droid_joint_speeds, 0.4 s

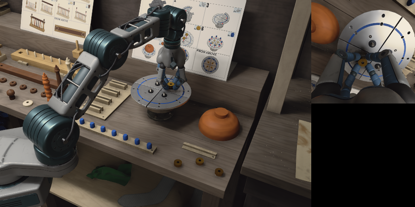R joints 20 -52 44 51 -1 84 -87, 641 202 133, 0 0 -100, -49 87 0, 27, tips 0 -24 156, 22 0 156, 0 22 157, -24 0 157. Torso joints 572. Base. Camera 306 -744 786, 22 77 -60, 96 -28 0

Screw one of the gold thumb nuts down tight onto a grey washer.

[0.07, -0.07, 0.11, -0.18, -0.15, 0.10, -1.90, 0.80, 0.000, -0.001, 0.003, 0.004, 0.000, 0.001, 0.000, 0.005, 0.000, -0.002, 0.000, 0.003, 0.000, 0.000, 0.000, 0.000]
